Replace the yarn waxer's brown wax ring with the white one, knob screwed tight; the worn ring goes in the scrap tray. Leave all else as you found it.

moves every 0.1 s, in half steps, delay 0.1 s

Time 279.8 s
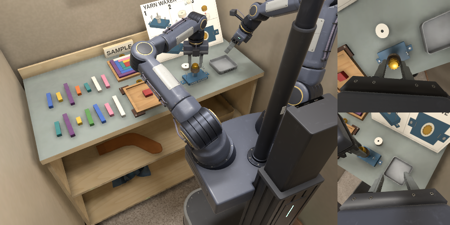C547 R562691532458588522547500588057e624597464 L522705517500600500599500490039e470647459

hold
L502498499500500500481
hold
hold
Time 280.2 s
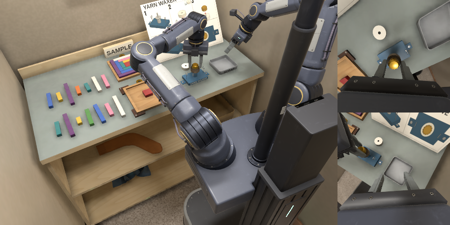C547 R562691532458588522547500588057e624597464 L522705517500600500599500485038e470648459

L499500498
L499500498500492500500
L499500498500454500500e499500498
L499500498503412501500
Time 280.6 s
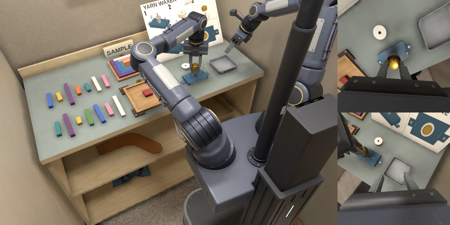C547 R562691532458588522547500588057e624597464 L522705517500600500599500490030e470647459

L499498498503388501500
L499498498500384500500e504484495
L499500498500382500500
L499500498500384500500
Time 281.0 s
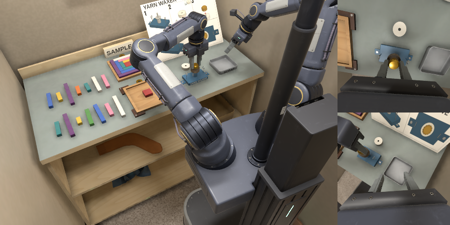C547 R562691532458588522547500588057e624597464 L522705517500600500577500564030e471644458

L499500498500386500500e509480495
L499500498501382502500
L499500498501384502500e509480495
L499500498501382502500
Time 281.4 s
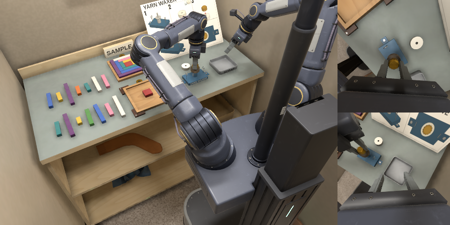C547 R562691532458588522547500588057e624597464 L522705517500600500506500600030e473640457

L499500498500382500500e509480495
L499500498502384499500
L498498497501384502500
L498498497501384502500e513478494
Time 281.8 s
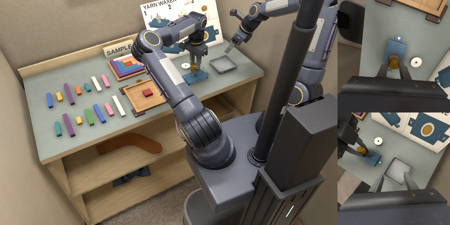C547 R562691532458588522547500588057e624597464 L522705517501600500429500571030e475635456

L498498497501384502500
L498498497501384502500
L498498497501382502500e517478494
L500500496501382502500
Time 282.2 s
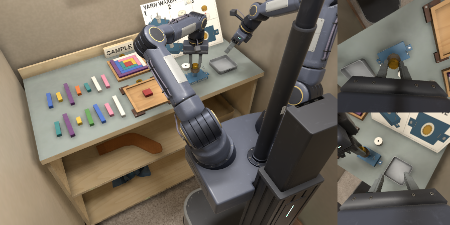C547 R562691532458588522547500588057e624597464 L522705517500600500400500495030e478630454

L500500496500384500500
L500500496500384500500e521478496
L500498496500384500500
L500498496500382500500
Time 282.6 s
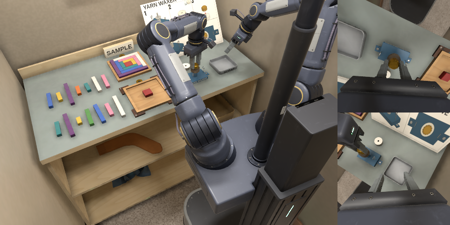C547 R562691532458588522547500588057e624597464 L522705517500600500437501423030e482625453

L500498496500384500500e521484496
L501498497500386500500
L501498497500384500500
L501498497500390500510
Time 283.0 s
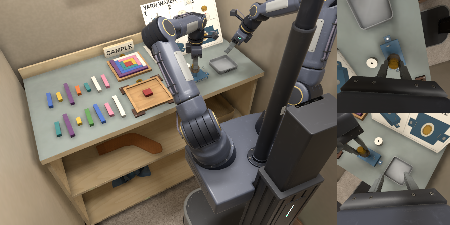C547 R562691532458588522547500588057e624597464 L522705517500600500514500401030e486621452

L499498498500430500509
Le501500502
L499498498
hold
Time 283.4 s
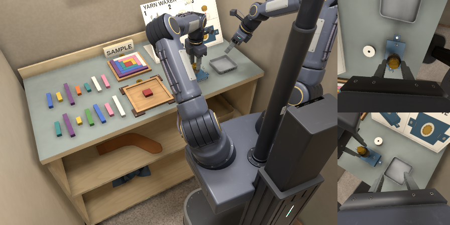C547 R562691532458588522547500588057e624597464 L522705517500600500553500415040e490618451

hold
hold
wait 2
L501500497500546500500
L501500497500592500500
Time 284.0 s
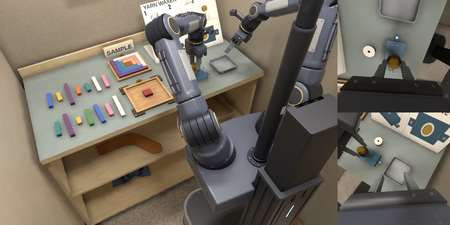C547 R562691532458588522547500588057e624597464 L522705517500600500550500414039e490618451

L501500497500614500500e474522507
L498498497500614500500
L499498498500616500500
L501498497500616500500e477524509
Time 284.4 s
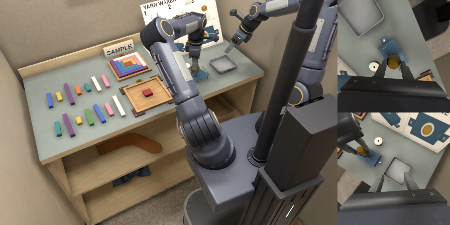C547 R562691532458588522547500588057e624597464 L522705517500600500473500404039e485622452

L501500497500616500500
L499500498500616500500
L500498500500618500500e479526508
L499498498500616500500
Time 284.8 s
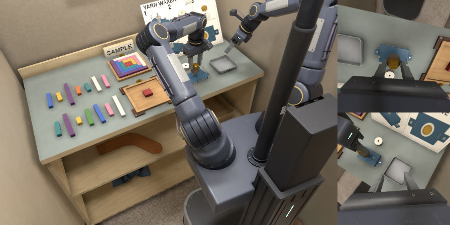C547 R562691532458588522547500588057e624597464 L522705517500600500410500456039e481626453

L501500497500614500500e482528509
L501500497501616502500
L501500497500616500500
L501498497500616500500e485528509
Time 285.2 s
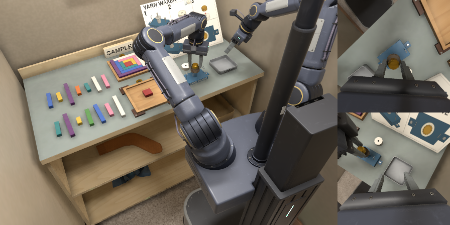C547 R562691532458588522547500588057e624597464 L522705517500600501407500537039e477631454

L499498498500614500500
L499498498500618500500
L501498497500616500500e489526509
L501500497501618502500
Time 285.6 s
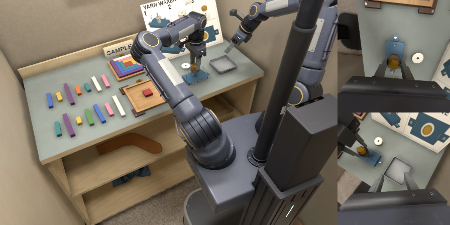C547 R562691532458588522547500588057e624597464 L522705517501600500464500593039e474636456

L502500499501616502500
L501498497500616500500e494524509
L499498498500616500500
L499500498500610500500e491528508
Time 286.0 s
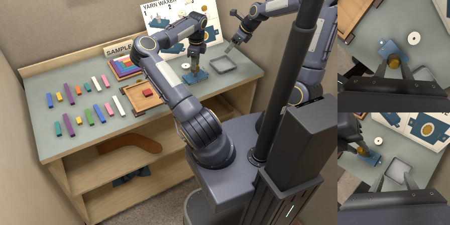C547 R562691532458588522547500588057e624597464 L522705517500600500545500589039e472641457

L502498499500570500500
L501500497500526500500
hold
L499498498500500500481
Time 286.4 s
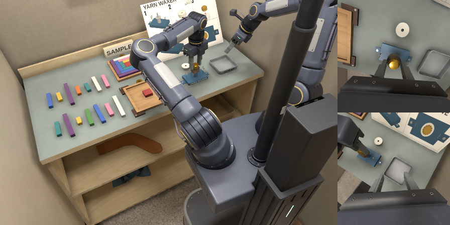C547 R562691532458588522547500588057e624597464 L522705517500600500578500563039e471644458

hold
hold
hold
hold
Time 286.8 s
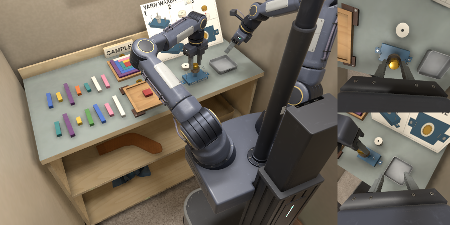C547 R562691532458588522547500588057e624597464 L522705517500600500578500563033e471644458

hold
L501498497500492500500
L501498497500454500500
L501498497500412500500e507484496
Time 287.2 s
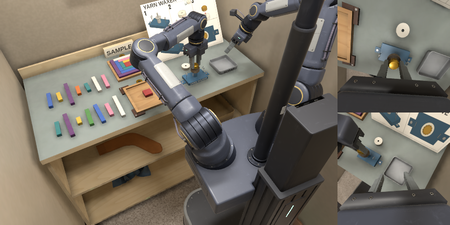C547 R562691532458588522547500588057e624597464 L522705517500600500575500567030e471644458

L501498497501386502500
L501498497501382502500e509480495
L501498497500384500500
L501498497502384499500
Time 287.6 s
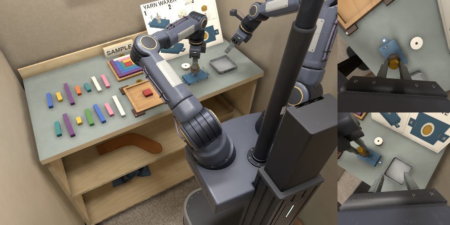C547 R562691532458588522547500588057e624597464 L522705517500600500505500600030e473640457

L501498497502384499500e507480493
L501498497500384500500
L501498497500384500500
L501498497500382500500e516478495
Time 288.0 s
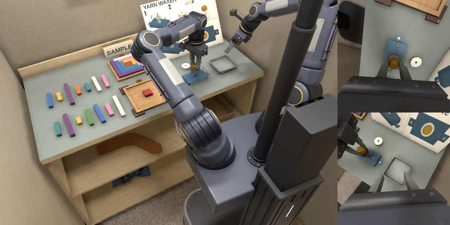C547 R562691532458588522547500588057e624597464 L522705517500600500430500571030e475635455

L501498497500384500500
L501498497500386500500
L499498498500382500500e516478495
L499498498500384500500
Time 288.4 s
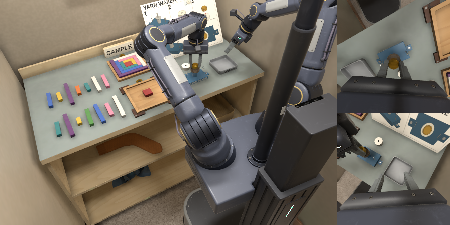C547 R562691532458588522547500588057e624597464 L522705517500600500400500496030e478630454

L499498498501382502500e516480495
L499498498501384502500
L499498498500384500500
L499498498500384500500e522480494
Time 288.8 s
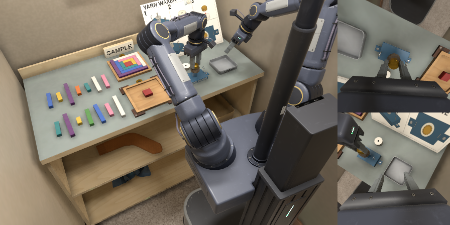C547 R562691532458588522547500588057e624597464 L522705517500600500436500423030e482625453

L499498498501384502500
L498498497501382502500e522480494
L501498497501382502500
L501496497500392500500
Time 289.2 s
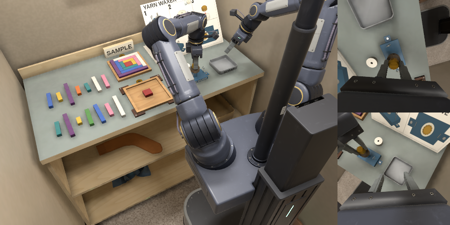C547 R562691532458588522547500588057e624597464 L522704517500600500514500401030e487621452

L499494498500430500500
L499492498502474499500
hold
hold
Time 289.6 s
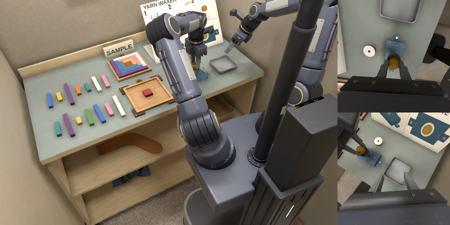C547 R562691532458588522547500588057e624597464 L522704517500600500553500415030e490618451

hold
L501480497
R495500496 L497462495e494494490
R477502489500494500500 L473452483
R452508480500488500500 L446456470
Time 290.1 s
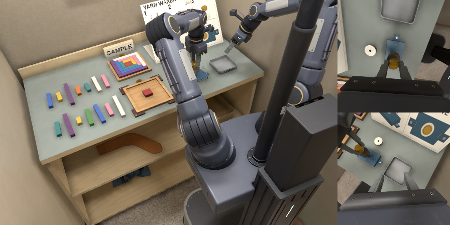C547 R562691532458588522547500588057e624597464 L522700517500600500553500415030e490617449

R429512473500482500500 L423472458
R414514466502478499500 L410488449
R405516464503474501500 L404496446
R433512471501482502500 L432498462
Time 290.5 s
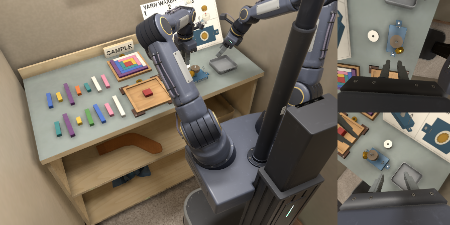C547 R548694527456588517536500593057e618598468 L508694510500600501553500415020e483612438

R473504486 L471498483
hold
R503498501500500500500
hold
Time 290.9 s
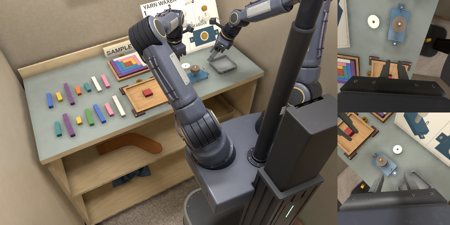C547 R540695524454588514529500596057e613599470 L499694505500600501553500415020e480610432

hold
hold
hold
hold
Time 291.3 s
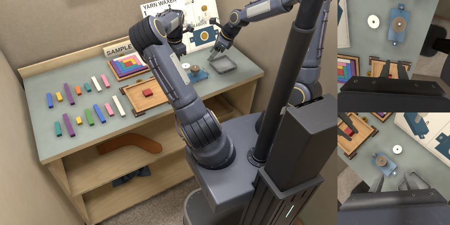C547 R540695524454588514528500596057e613599471 L499694505500600500553500415020e480610433

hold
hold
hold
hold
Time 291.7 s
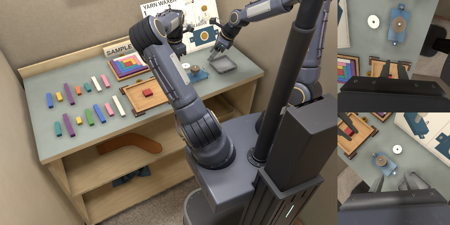C547 R540695524454588514528500596057e613599471 L499694505500600500553500415020e480610433

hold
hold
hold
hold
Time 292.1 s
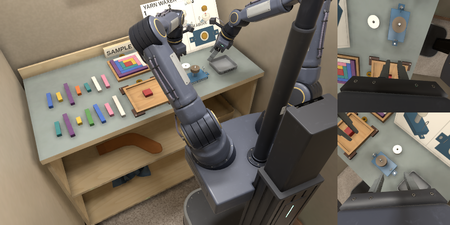C547 R540695524454588514528500596057e613599471 L499694505500600500553500415020e480610433

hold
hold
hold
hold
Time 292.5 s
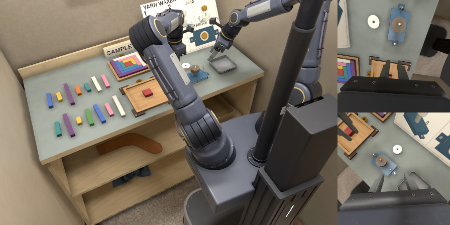C547 R540695524454588514528500596057e613599471 L499694505500600500553500415020e480610433

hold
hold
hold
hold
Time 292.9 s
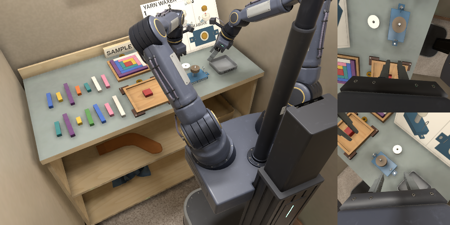C547 R540695524454588514528500596057e613599471 L499694505500600500553500415020e480610433

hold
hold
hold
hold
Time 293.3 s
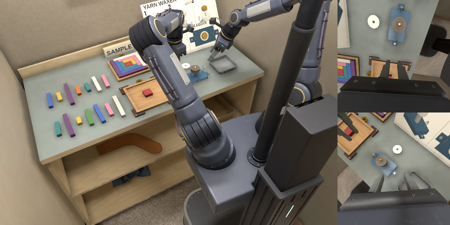C547 R540695524454588514528500596057e613599471 L499694505500600500553500415020e480610433

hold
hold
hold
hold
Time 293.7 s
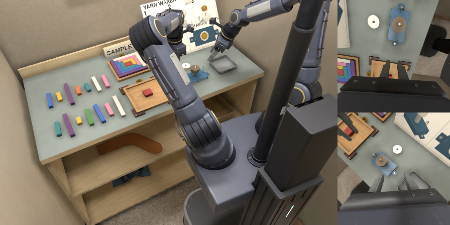C547 R540695524454588514528500596057e613599471 L499694505500600500553500415020e480610433

hold
L488498472500500500528
L473500444500502500500
L458500416
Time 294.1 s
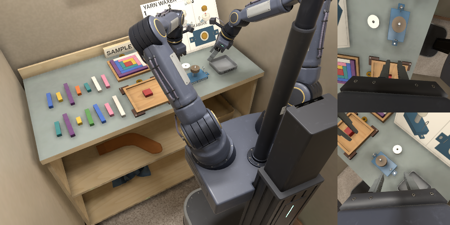C547 R540695524454588514528500596057e613599471 L498694503500600500553500415020e479609431

L450500404500504500500
L447498394500504500500
L447500394500504500500
L448500396
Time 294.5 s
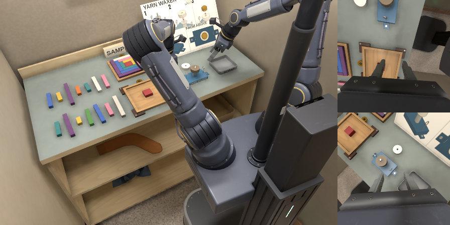C547 R540695524454588514528500596057e613599471 L488694485500600501551501414048e478603413

L449500398498504501500
L448500396
L448502396499504498500
L451508394
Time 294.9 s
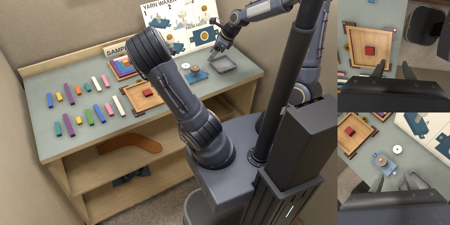C547 R540695524454588514528500596057e613599471 L477695463500600501549501413048e484598395

L455514396498504501500
L460520396
L462526396500504500500
L466536394
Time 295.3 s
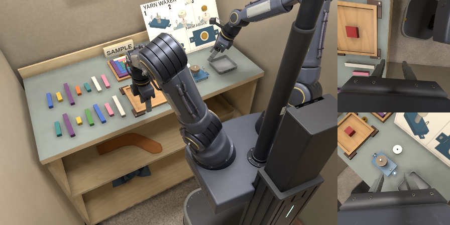C547 R540695524454588514528500596057e613599471 L467697442500600501547500411048e494595382

L471542398498504501500
L473550399498504501500
L477556401
L480564407498504501500
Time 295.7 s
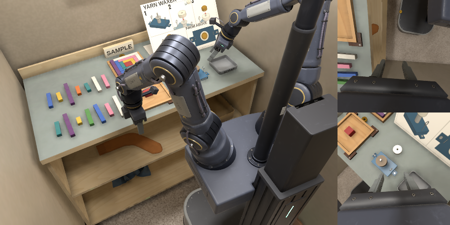C547 R540695524454588514528500596057e613599471 L460706421500600501544500410048e500594379

L484574413500504500500
L490586426501502497500
L496596439503498493500
L504602457505494490500
